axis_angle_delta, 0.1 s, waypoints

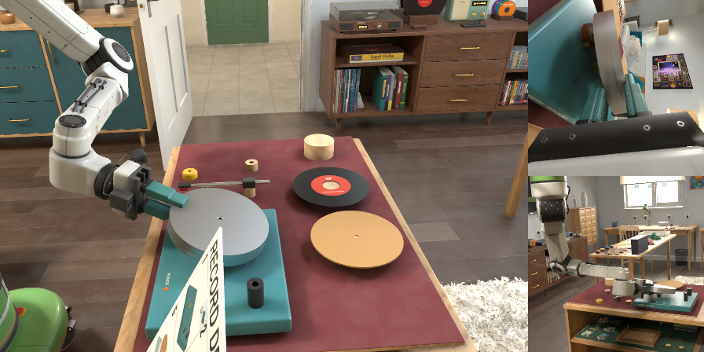R 735 -269 112, 91 -32 -26, 25 -8 97, 27. Base. Camera 869 -948 562, 3 87 -50, 100 -5 -3

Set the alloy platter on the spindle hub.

position: 0.0 0.0 -0.9; rotation: -0.28 -0.96 0.00 4.1; gripper: 0.0
base: 0.0 0.0 0.0
